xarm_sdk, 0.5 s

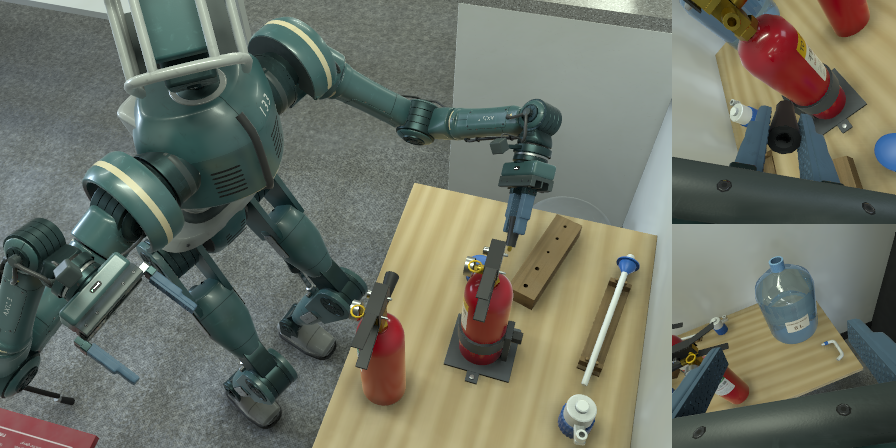R 335 -381 487, 89 10 -44, 10 -99 -2, 110. L 555 223 237, 27 -80 -53, -67 24 -71, 24. Base. Camera 860 -541 1321, -43 43 -80, 78 62 -9
right.set_servo_cartesian([335.0, -380.8, 487.1, -177.3, -63.8, 3.5])
right.set_gripper_position(850)
left.set_servo_cartesian([555.3, 223.1, 237.2, -127.1, -27.8, -141.8])
left.set_gripper_position(187)
base.move(0.0, 0.0, 0.0)

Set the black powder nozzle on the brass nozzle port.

right.set_servo_cartesian([335.0, -380.8, 487.0, -177.3, -63.8, 3.5])
left.set_servo_cartesian([548.7, 202.7, 269.0, -105.9, -40.0, -151.4])
left.set_gripper_position(0)
